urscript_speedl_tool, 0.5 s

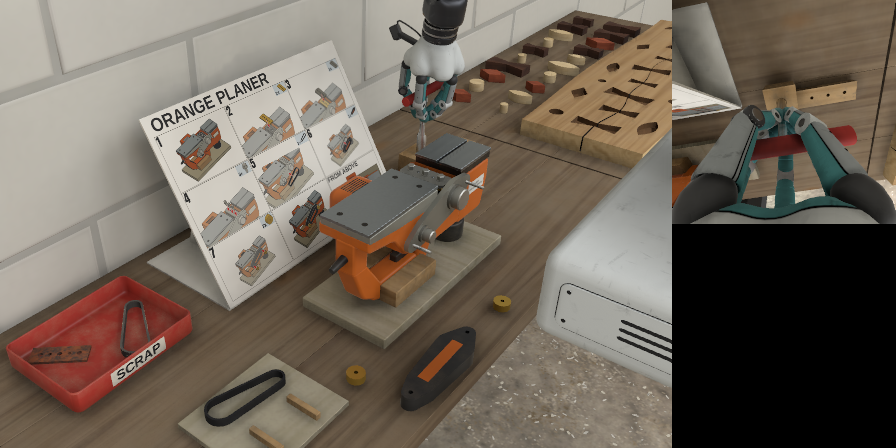R 160 564 1248, -8 99 14, 97 11 -21, 3, tips 0 -12 147, 8 -5 150, 7 4 146, -2 8 146, -11 2 146. Base. Camera 698, 0 54 84, 100 0 0

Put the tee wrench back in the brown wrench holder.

speedl(in_tool([0.000, 0.001, 0.005, 0.01, 0.00, 0.01]), a=5)
rq_move(220)
set_thumb([0.000, 0.000, 0.000])
set_index([0.000, 0.000, 0.000])
set_middle([0.000, 0.000, 0.000])
set_ring([0.000, 0.000, 0.000])
set_little([0.000, 0.000, 0.000])
set_base([0.000, 0.000, 0.000])
